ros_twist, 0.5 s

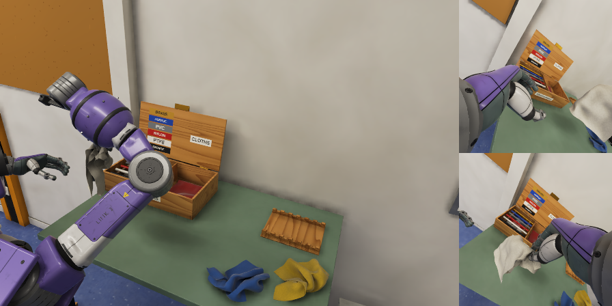R 455 -42 352, 0 0 -100, 100 7 0, 0, tips 15 38 125, 21 53 126, 4 51 126, -12 47 122. L 468 180 190, 16 -93 -34, -99 -17 0, 50, tips 15 -14 125, 21 -79 125, 4 -79 125, -13 -80 121. Base. Camera -186 -696 787, 83 32 -46, 39 -92 6

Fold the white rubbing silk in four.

right_twist: {linear: {x: 0.000, y: 0.000, z: 0.000}, angular: {x: 0.00, y: 0.00, z: 0.00}}
right_gripper: {position: 0.000}
right_thumb: {thumb_x: 0.000, thumb_y: 0.000, thumb_z: 0.000}
right_index: {index_x: 0.000, index_y: 0.000, index_z: 0.000}
right_middle: {middle_x: 0.000, middle_y: 0.000, middle_z: 0.000}
right_ring: {ring_x: 0.000, ring_y: 0.000, ring_z: 0.000}
left_twist: {linear: {x: 0.000, y: 0.000, z: 0.000}, angular: {x: 0.00, y: 0.00, z: 0.00}}
left_gripper: {position: 0.050}
left_thumb: {thumb_x: 0.000, thumb_y: 0.000, thumb_z: 0.000}
left_index: {index_x: 0.000, index_y: 0.000, index_z: 0.000}
left_middle: {middle_x: 0.000, middle_y: 0.000, middle_z: 0.000}
left_ring: {ring_x: 0.000, ring_y: 0.000, ring_z: 0.000}
cmd_vel: {linear: {x: -0.044, y: 0.117}, angular: {z: -0.002}}
